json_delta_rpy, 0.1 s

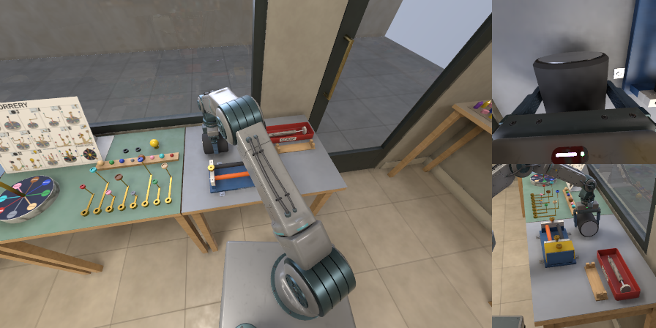R 638 319 51, 0 0 -100, -98 -20 0, 110. Base. Camera -1 152 695, 62 1 -79, 2 -100 0

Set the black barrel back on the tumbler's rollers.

{"arm": {"position": {"x": -0.1, "y": 0.0, "z": -1.2}}}
